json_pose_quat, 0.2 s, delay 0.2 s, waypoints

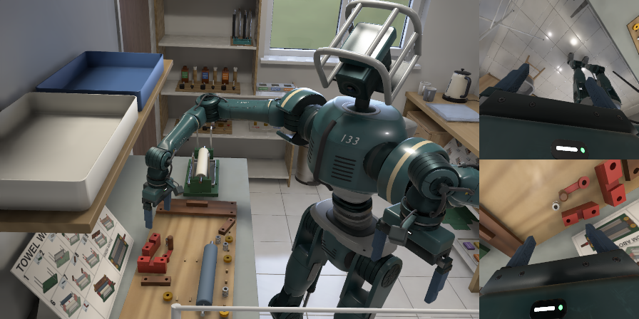R 501 -327 117, 4 -4 -100, 80 60 0, 98. L 298 388 370, 0 0 -100, 0 -100 0, 110. Base. Camera 864 690 887, -48 -74 -47, -85 53 4
{"right": {"position": [0.501, -0.327, 0.117], "rotation": [0.025, 0.449, 0.893, -0.010], "gripper": 0.098}, "left": {"position": [0.298, 0.388, 0.370], "rotation": [0.000, -1.000, 0.000, 0.000], "gripper": 0.110}, "base": [0.000, 0.000, 0.000]}

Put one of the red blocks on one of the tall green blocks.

{"right": {"position": [0.541, -0.292, 0.093], "rotation": [0.000, 0.392, 0.920, 0.000]}, "left": {"position": [0.297, 0.388, 0.370]}}
